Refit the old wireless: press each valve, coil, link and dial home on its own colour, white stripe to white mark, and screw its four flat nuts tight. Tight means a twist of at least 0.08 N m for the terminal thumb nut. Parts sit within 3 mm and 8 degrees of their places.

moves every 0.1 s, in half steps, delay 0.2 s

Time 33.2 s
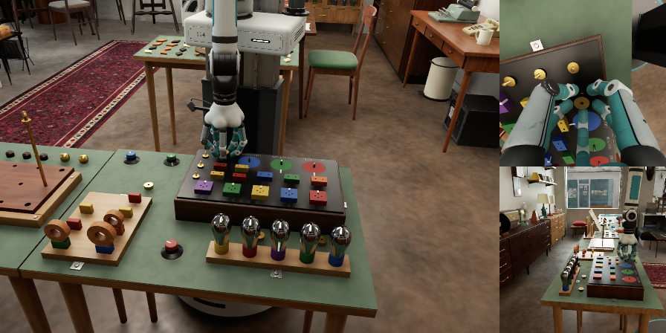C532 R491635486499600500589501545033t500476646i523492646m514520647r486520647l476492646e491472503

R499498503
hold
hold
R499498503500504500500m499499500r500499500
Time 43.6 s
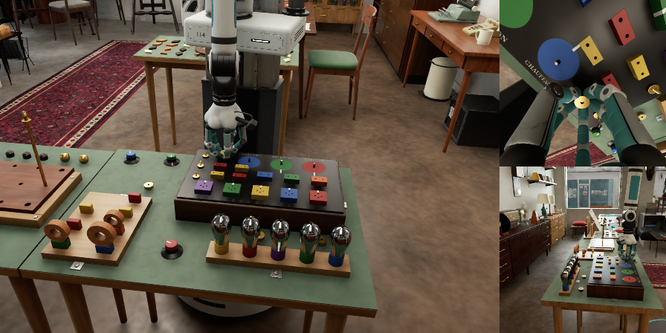C532 R491636485500600500404500529018t500482646i516494646m511512646r491515646l482496646e491472503

R498496505500536500500i480513486m480486486r506477486l525498486
Ri480515486m478488485r504475486l525497486
Ri481516486r502475486l525495486
Ri482517486m477489486r502474486l526494485
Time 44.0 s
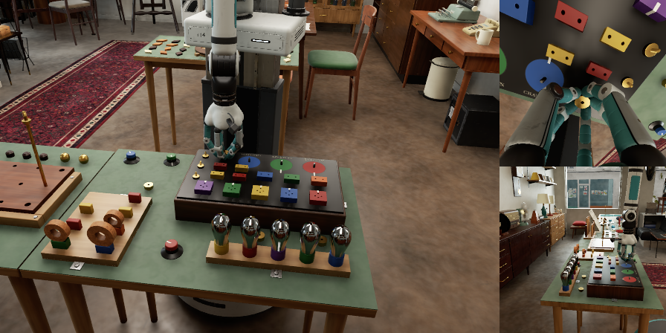C532 R491636485500600500422500563018t500482646i514490646m514510646r495516646l482498646e491472503

Rt500513493i485509490m485489490r505481489l520500489
R500496504500502500500t500505498i495505497m494497497r501493497l507499497
R500496504500504500500t500499500i501500500m500501500r500501500l500501500
R498498505500502500500m500501500l499500500
R498494505500498500500r499500500l499499500
R497480503t500500499i500501500m499501500r498500500
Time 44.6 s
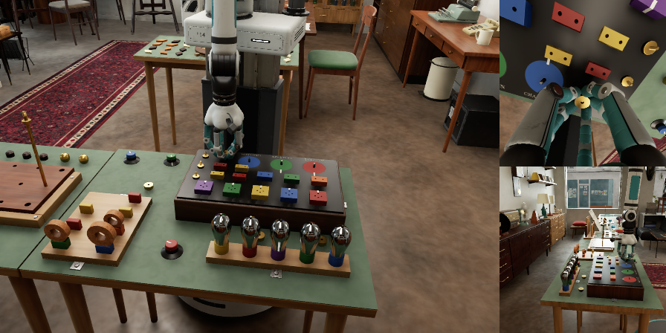C532 R491635486500600500423500564021t500481647i515489646m515510646r495518646l481499646e491472503

R489464500500496500500t500498499i502501499m500503499r497502499l497498499
R467458495500482500500t500494499i508500499m503508499r494505500l494497500
R446464486500468500500t500493500i509501500m503509500r492505500l494496500
R443480484502458499500m501508501r493503501l496496501
